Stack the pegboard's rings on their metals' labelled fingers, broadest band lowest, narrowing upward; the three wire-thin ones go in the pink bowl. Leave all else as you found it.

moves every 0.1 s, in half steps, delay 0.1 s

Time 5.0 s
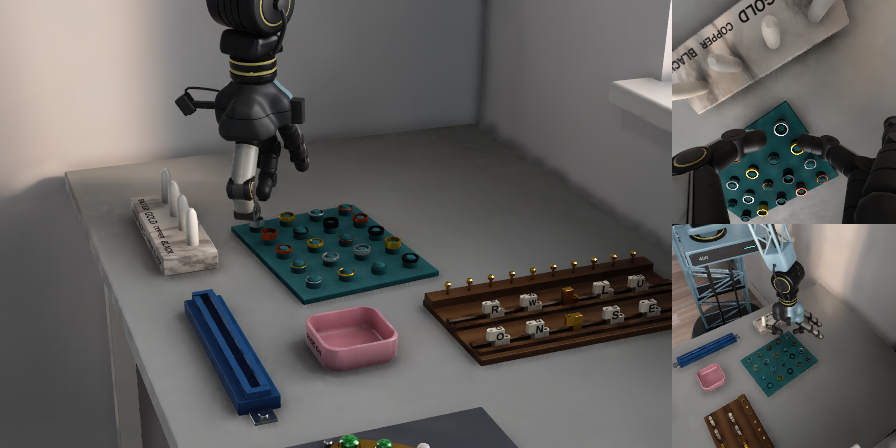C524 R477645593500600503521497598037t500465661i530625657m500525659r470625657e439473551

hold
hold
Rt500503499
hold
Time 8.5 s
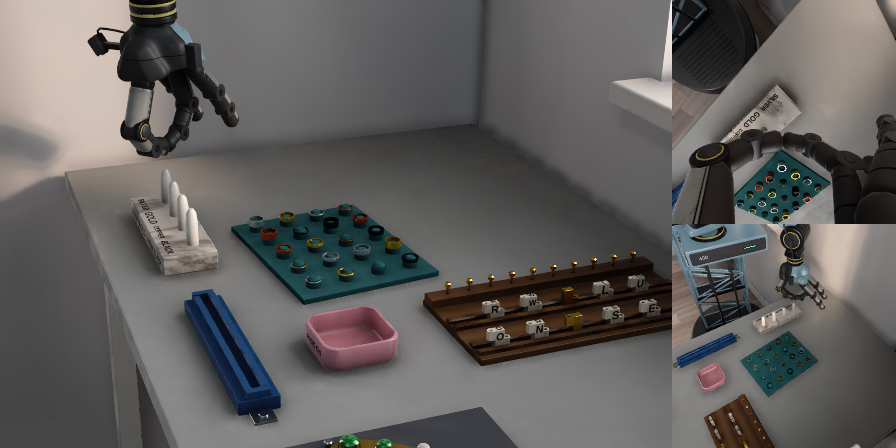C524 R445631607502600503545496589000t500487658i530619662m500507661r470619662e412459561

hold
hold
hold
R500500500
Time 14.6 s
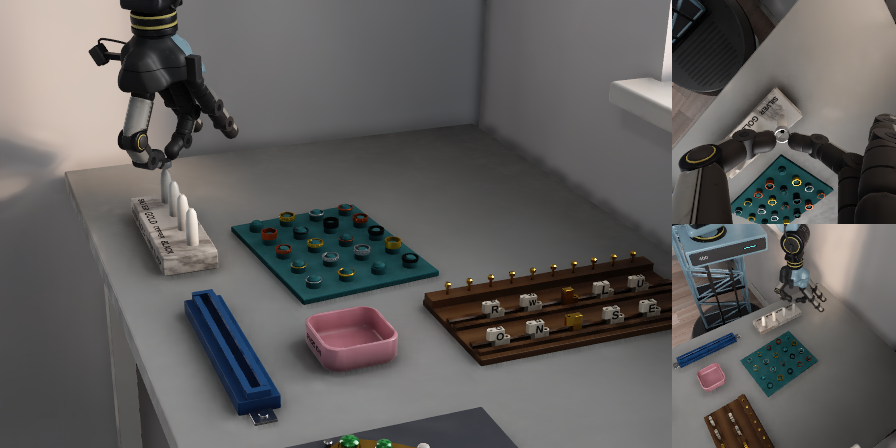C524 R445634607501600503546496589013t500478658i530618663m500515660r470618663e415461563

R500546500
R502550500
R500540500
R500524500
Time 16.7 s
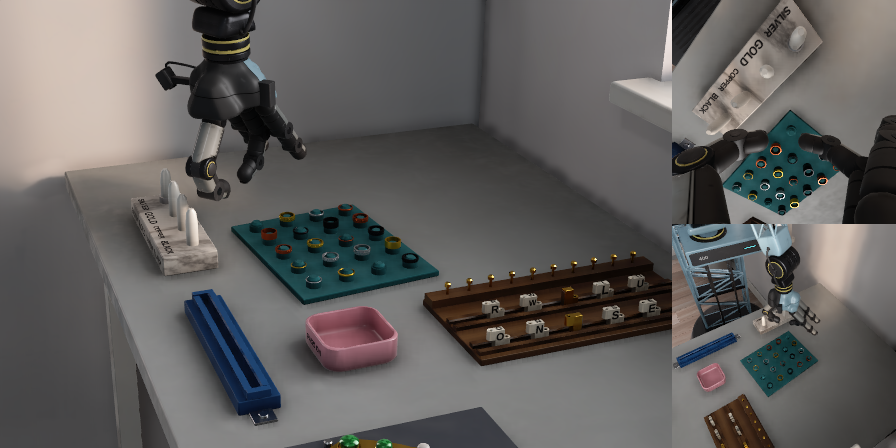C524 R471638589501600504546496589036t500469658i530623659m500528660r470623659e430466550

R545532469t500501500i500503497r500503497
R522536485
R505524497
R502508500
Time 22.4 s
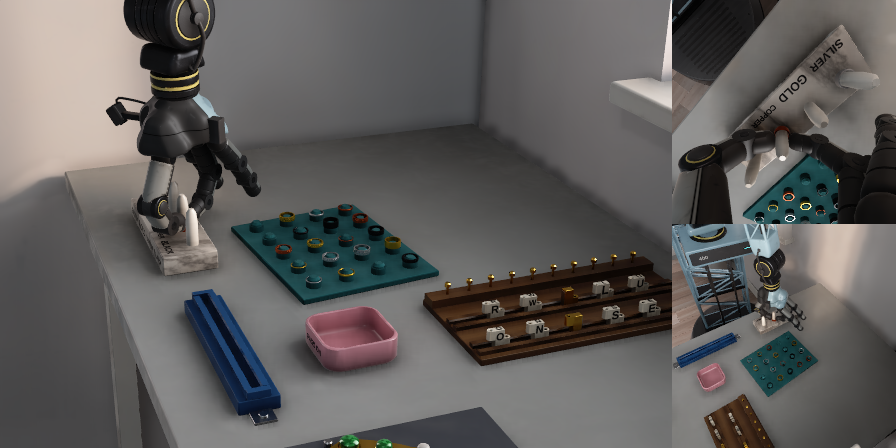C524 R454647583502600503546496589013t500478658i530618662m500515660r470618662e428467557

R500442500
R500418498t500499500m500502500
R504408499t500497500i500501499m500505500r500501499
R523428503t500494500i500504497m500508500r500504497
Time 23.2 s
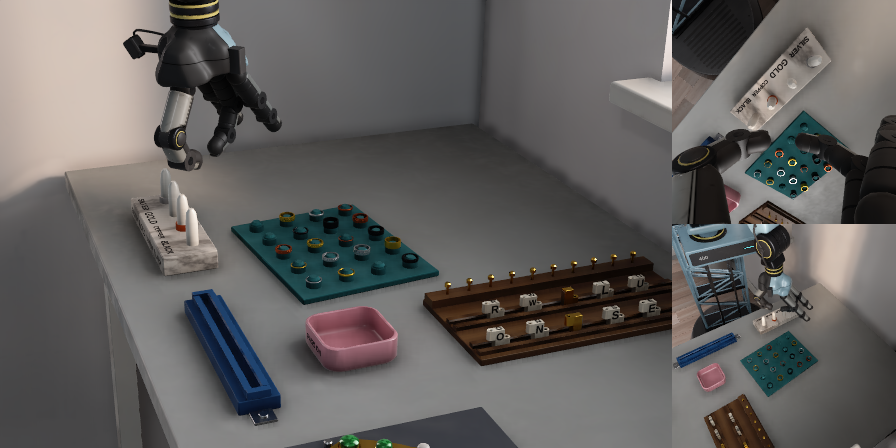C524 R463626585502600503546496589032t500470658i530622659m500526660r470622659e416458544

R599536517e579550508
R599536517500500498500e575552507
R597536517i500505496r500505496
R591536516
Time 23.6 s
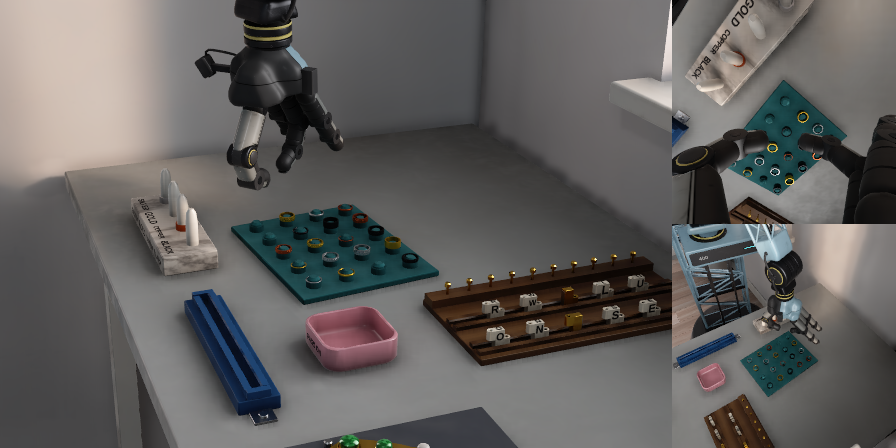C524 R485634589501600503546497589036t500469658i530622660m500528660r470622660e434468546

R578534515i500503497r500503497
R549538509
R519540504
R502528502
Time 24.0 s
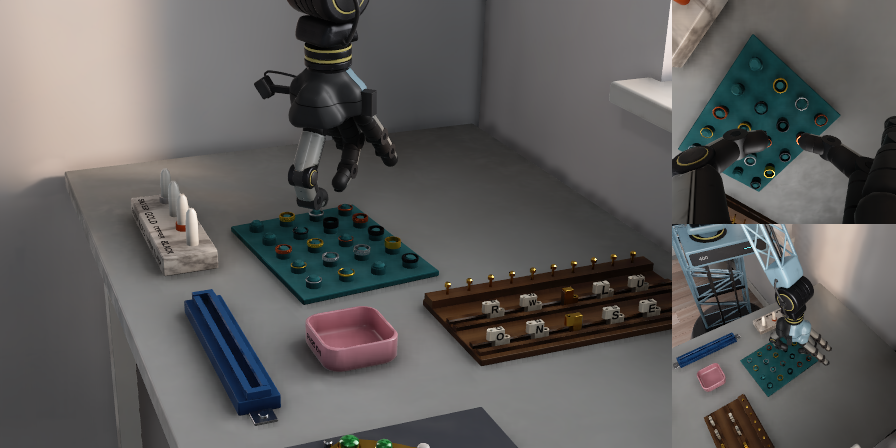C524 R501642591501600503546497589036t500469658i530625656m500528660r470625656e446479548

R500510500
hold
hold
Ri500499501r500499501
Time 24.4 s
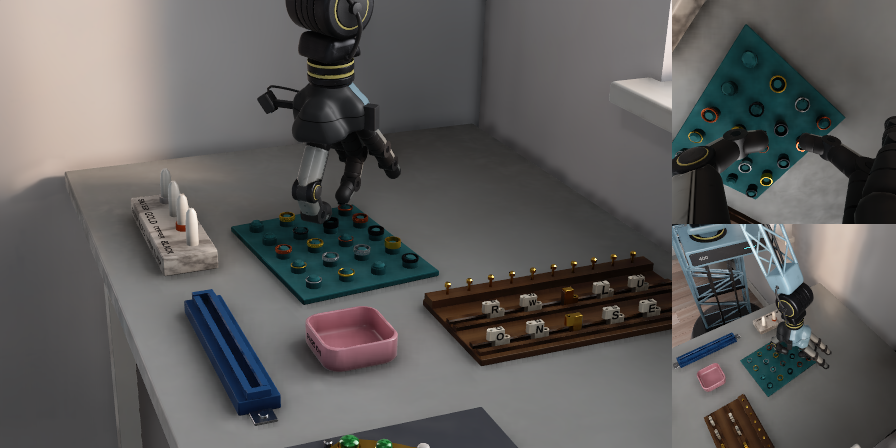C524 R502646592502600503546497589036t500469658i530625656m500528660r470625656e448481549

R500500500
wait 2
R500510500t500504500m500496500
R500520498t500505500m500495500
R500520498t500505500m500495500
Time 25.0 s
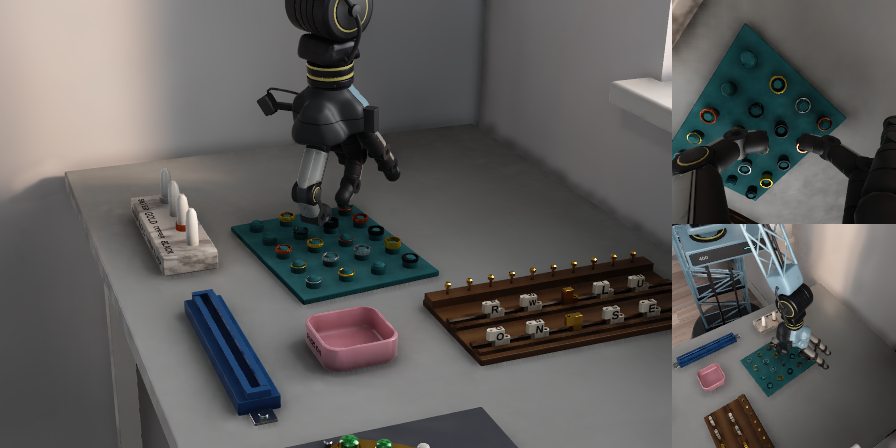C524 R501647592502600503546497589033t500470658i530624657m500527660r470624657e448482549

R500512500t500504500m500495500
Rt500503500m500495500
R498502500m500495500
Rt500503500m500495500
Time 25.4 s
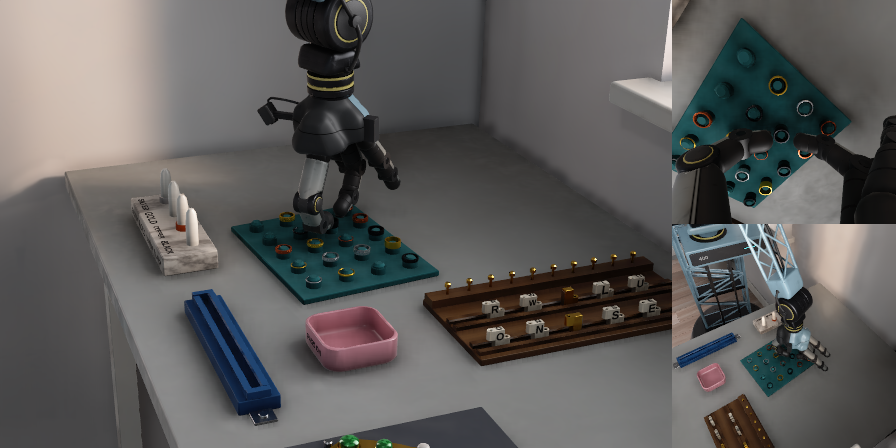C524 R502650592502600503546497589023t500475658i530624657m500521660r470624657e450483550

Rt500504500m500495500
Rt500504500m500495500
Rt500504500m500495500
Rt500504500m500495500
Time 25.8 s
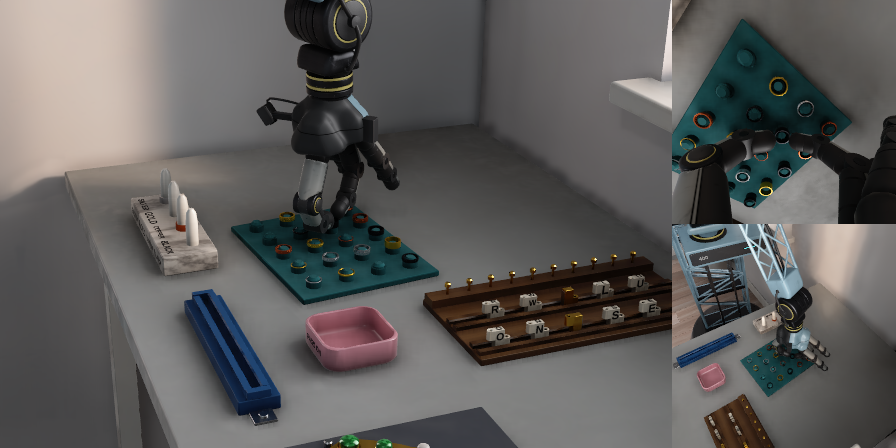C524 R501650591502600503546497589015t500478659i530624657m500516660r470624657e450483550

Rt500500499i500499501m500498499r500499501
R500500500i500497503r500497503
R500500500i500495504r500495504
R500498500i500497503r500497503
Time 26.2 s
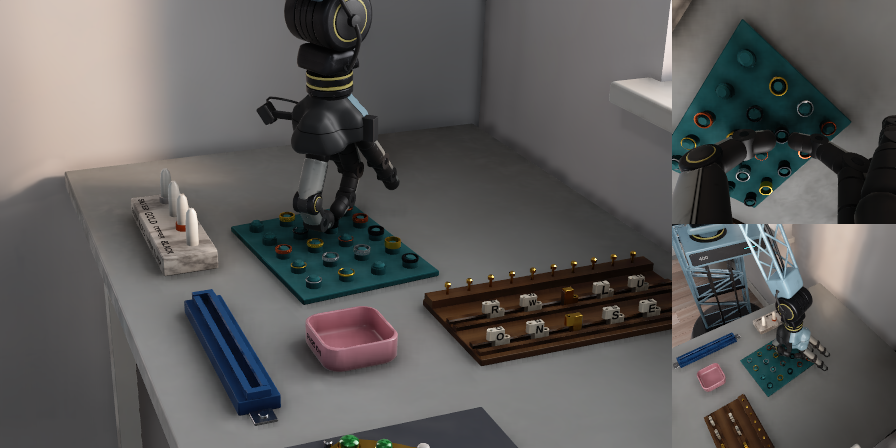C524 R501649592502600503546497589013t500478658i530623658m500515660r470623658e450483550

R500492498t500502499m500498499
R495476497i500498501r500498501
R484460493i500499500r500499500
R455456478
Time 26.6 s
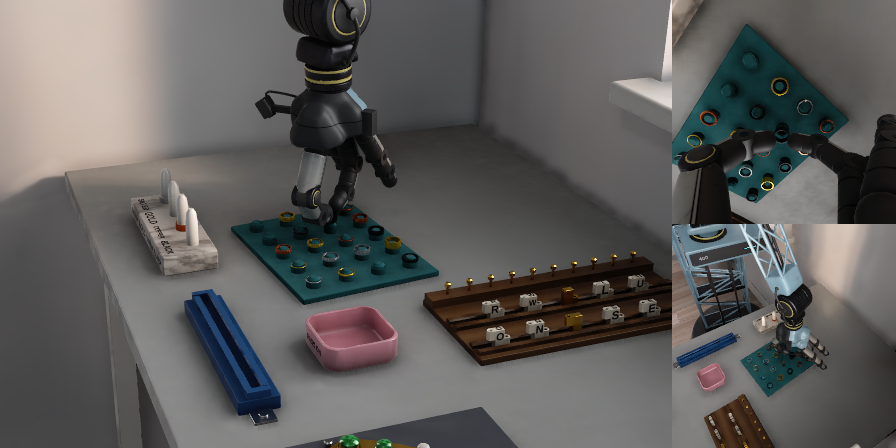C524 R501646591502600503546496589013t500478658i530619662m500514660r470619662e448482550

R426464466i500499501r500499501
R410468459
R406468458
R403468456
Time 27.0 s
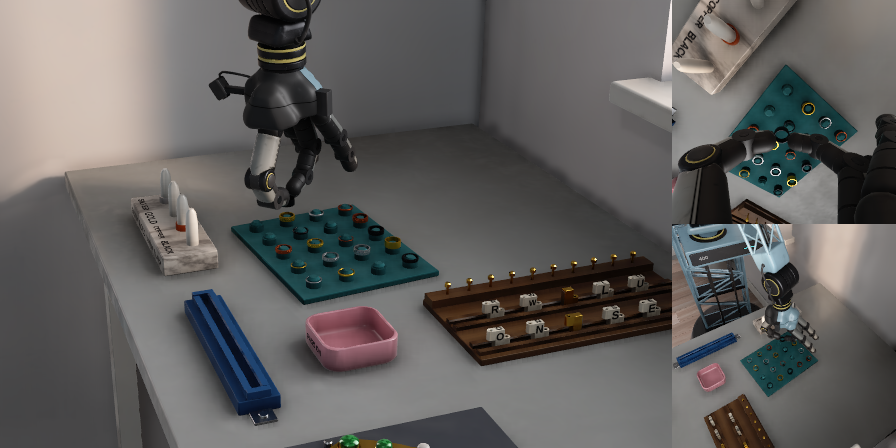C524 R484638584502600503546496589013t500478658i530618662m500514660r470618662e437471545

R405468456
R410470457
R417474462
R442494473
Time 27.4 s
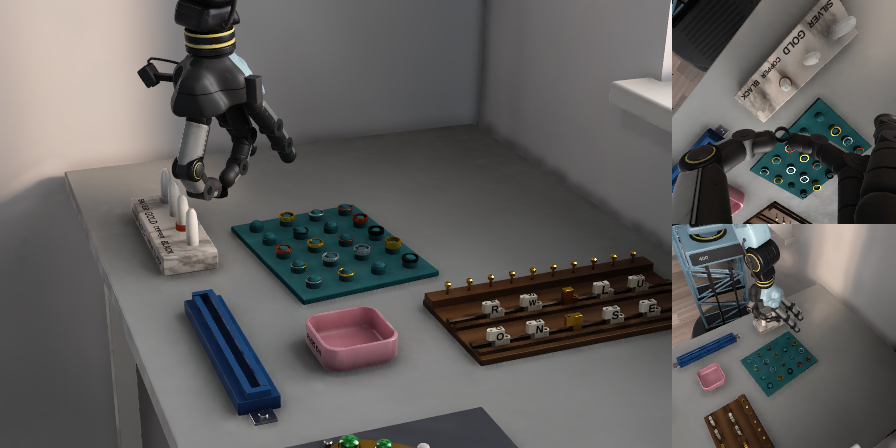C524 R464631575503600503546496589013t500478658i530618663m500514660r470618663e421460541

R469512486
R489516496
hold
R500500498
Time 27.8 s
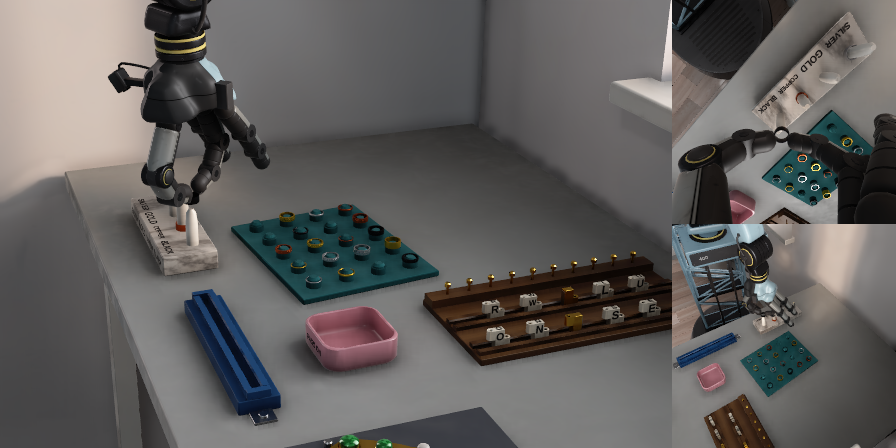C524 R458632572502600503546496589013t500478658i530618663m500514660r470618663e417458540

R500500498
hold
R500500500
hold
hold
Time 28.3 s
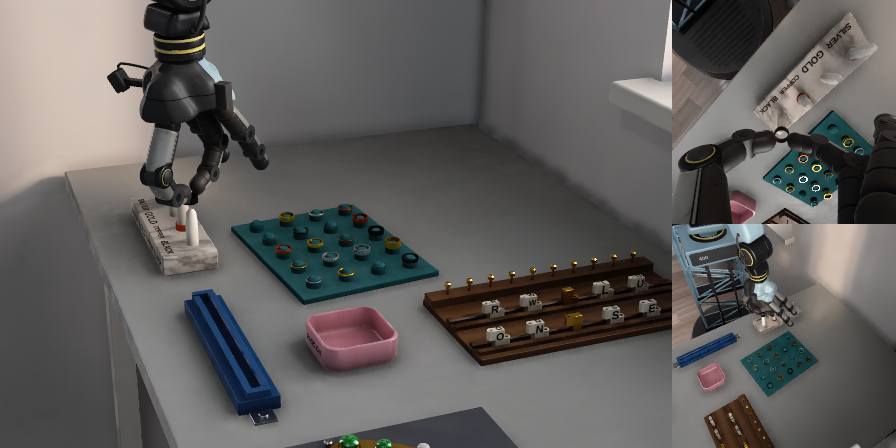C524 R458632572502600503546496589013t500478658i530618663m500514660r470618663e418458540

hold
R500508500
R500516502
R502528502
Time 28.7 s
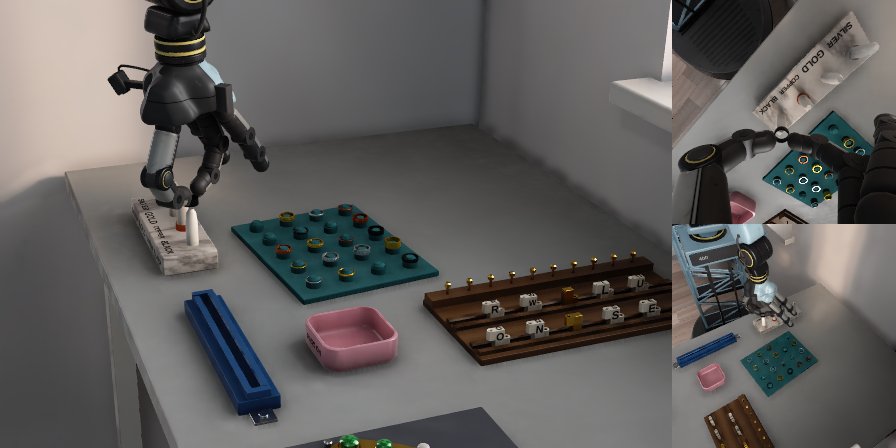C524 R458634572502600503546497589013t500478658i530618663m500514660r470618663e418458540

R502536502
R500546500
R500550500
R500540500
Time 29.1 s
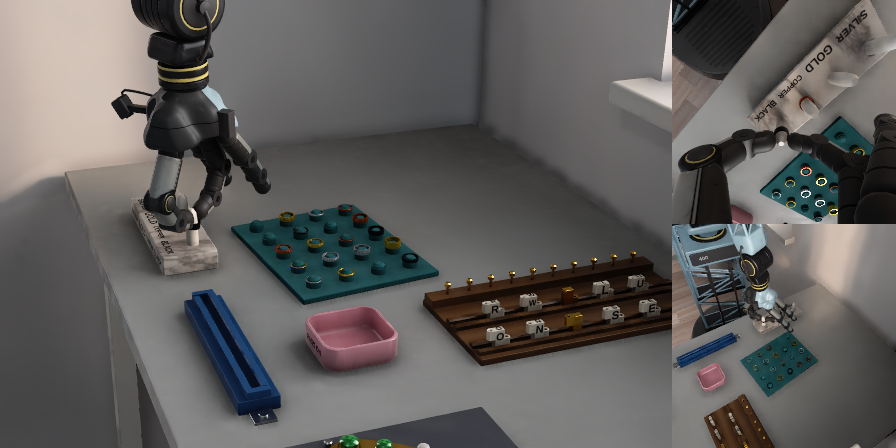C524 R458642572501600503546497589013t500478658i530618663m500514660r470618663e426463545

R500524500
hold
hold
hold
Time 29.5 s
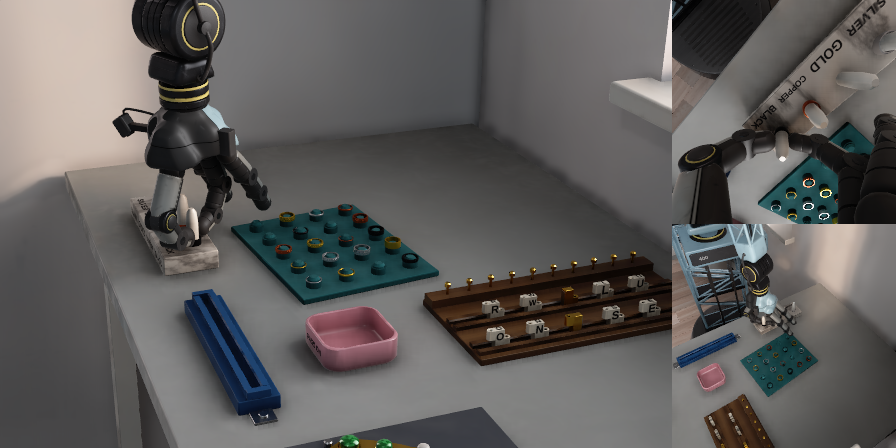C524 R458647572502600503546497589013t500478658i530618663m500515660r470618663e430467548

Rt500501500m500499500
R500494500t500499500m500499500
R500470500m500501500
R500440500
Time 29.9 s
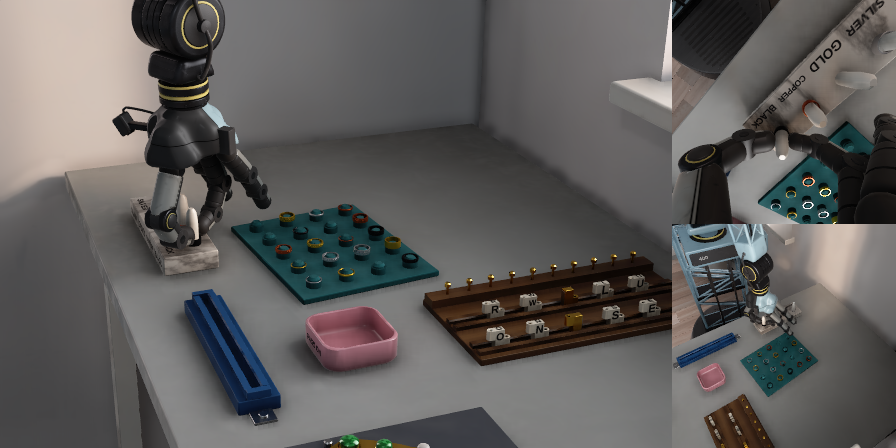C524 R458646572502600503546497589013t500478658i530618663m500515660r470618663e430466548

R500414500t500499500m500502500
R506406499t500497500i500502498m500506500r500502498
R529430500t500494500i500505496m500509500r500505496
R554462503t500491500i500506495m500511500r500506495
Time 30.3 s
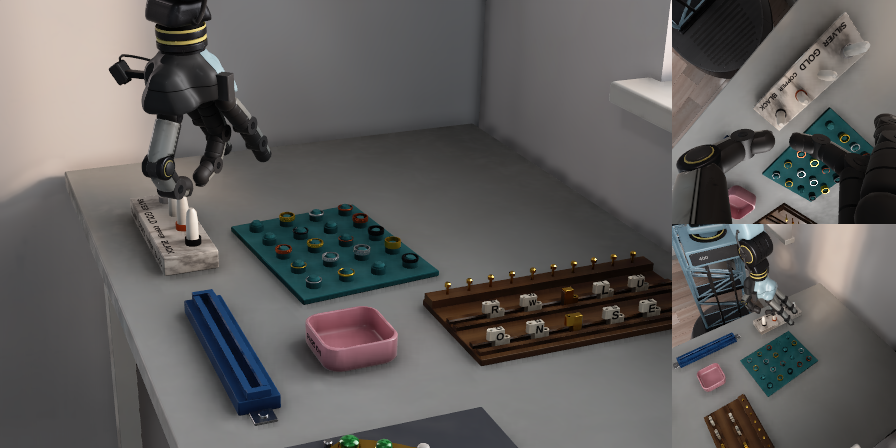C524 R459628572503600503546496589018t500476658i530618662m500518660r470618662e416457539

R581498506m500509500r500505496
R599520506t500496500i500503498
R607530507t500499500
R607530507i500501499r500501499
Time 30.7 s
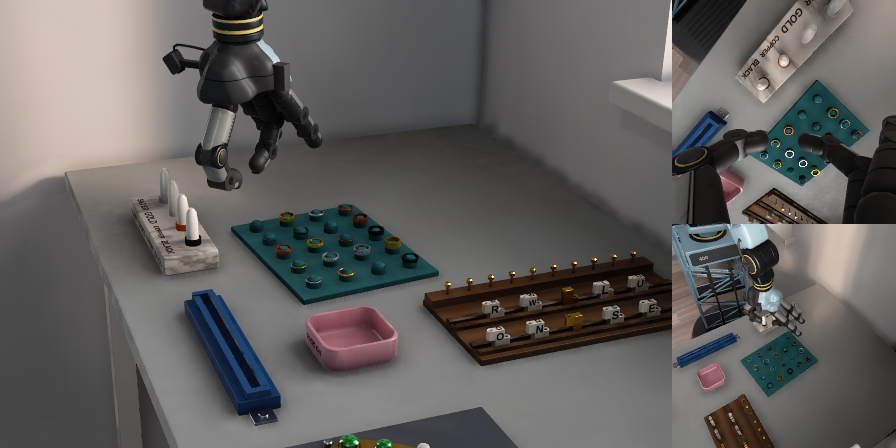C524 R477628573501600503546497589036t500469658i530624657m500528660r470624658e422460536

R605528505
R605528505i500502498
R605528505
R605528505
